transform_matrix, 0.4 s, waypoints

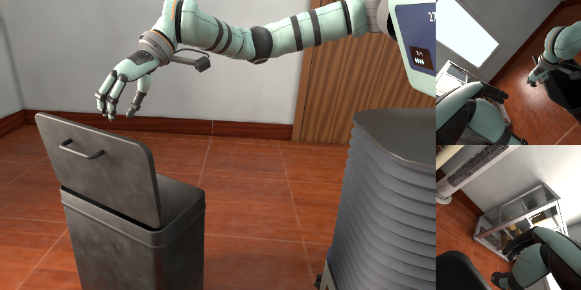R 706 74 696, 33 9 -94, 42 88 23, 30, tips 13 18 104, 18 61 105, 3 61 105. L 526 161 905, 0 0 -100, -100 0 0, 81, tips 13 10 103, 18 -89 104, 3 -90 105. Camera 501 551 859, 7 -91 -41, -100 -9 3
right matrix: -0.848 0.417 0.327 0.706 0.467 0.880 0.086 0.074 -0.252 0.226 -0.941 0.696; gripper: 0.030; thumb: 0.013 0.018 0.104; index: 0.018 0.061 0.105; middle: 0.003 0.061 0.105
left matrix: 0.001 -1.000 -0.002 0.526 -1.000 -0.001 0.000 0.161 0.000 0.002 -1.000 0.905; gripper: 0.081; thumb: 0.013 0.010 0.103; index: 0.018 -0.089 0.104; middle: 0.003 -0.090 0.105

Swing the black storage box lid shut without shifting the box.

right matrix: -0.848 0.417 0.327 0.704 0.466 0.880 0.086 0.073 -0.252 0.225 -0.941 0.683
left matrix: 0.001 -1.000 -0.001 0.527 -1.000 -0.001 0.000 0.161 0.000 0.001 -1.000 0.905
